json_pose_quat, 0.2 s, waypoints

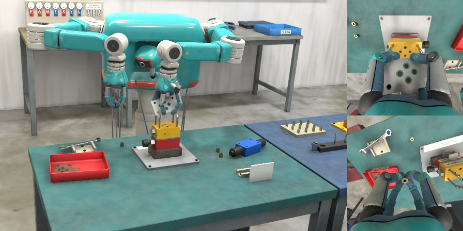R 447 -188 195, -1 -1 -100, 76 66 -1, 7, tips 0 -11 123, 11 0 123, 0 10 123, -12 0 123. L 482 -9 179, 1 0 -100, 84 -55 0, 25, tips 0 22 120, 23 0 122, 0 -16 119, -19 0 120. Base. Camera 1977 -307 707, -92 20 -34, 19 98 5
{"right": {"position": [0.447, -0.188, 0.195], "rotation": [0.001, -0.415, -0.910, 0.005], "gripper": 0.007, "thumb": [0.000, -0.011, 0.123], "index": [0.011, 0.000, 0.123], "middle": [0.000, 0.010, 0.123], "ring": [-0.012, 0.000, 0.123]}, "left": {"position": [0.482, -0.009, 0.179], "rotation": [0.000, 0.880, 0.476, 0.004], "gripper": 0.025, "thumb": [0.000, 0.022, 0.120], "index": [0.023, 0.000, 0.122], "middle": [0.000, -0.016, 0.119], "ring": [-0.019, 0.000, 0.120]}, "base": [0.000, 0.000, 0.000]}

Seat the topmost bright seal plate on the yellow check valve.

{"right": {"position": [0.446, -0.188, 0.195], "rotation": [-0.001, -0.418, -0.909, 0.004], "gripper": 0.000, "thumb": [0.000, 0.001, 0.116], "index": [-0.008, -0.003, 0.111], "middle": [0.000, -0.008, 0.111], "ring": [0.007, -0.002, 0.111]}, "left": {"position": [0.482, -0.009, 0.200], "rotation": [0.000, 0.880, 0.475, 0.005], "gripper": 0.023, "index": [0.010, 0.001, 0.116], "middle": [0.002, -0.016, 0.119], "ring": [-0.015, 0.001, 0.119]}, "base": [0.000, 0.000, 0.001]}
